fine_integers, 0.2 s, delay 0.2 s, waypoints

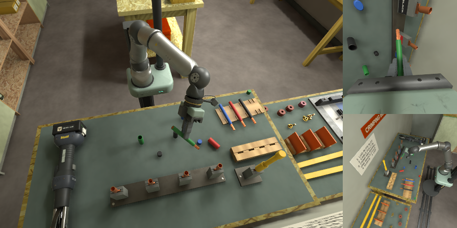R 678 127 1303, 58 -33 -75, 81 18 55, 15. Base. Camera 958 6 1938, -51 12 -85, 21 98 1
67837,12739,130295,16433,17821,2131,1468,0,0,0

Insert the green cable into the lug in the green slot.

71027,3861,133295,13090,19281,929,26,-2,63,0
